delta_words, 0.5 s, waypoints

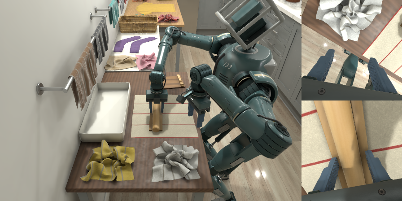R 20 792 955, -1 100 0, 100 1 -1, 50. L 169 617 685, 0 100 0, -34 0 94, 63. Base. Camera 819, -1 61 80, 100 2 0

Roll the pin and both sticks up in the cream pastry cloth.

R left 3 up 46 away 4 close 4 L left 46 down 23 away 15 ccw 18 close 13 B500500500
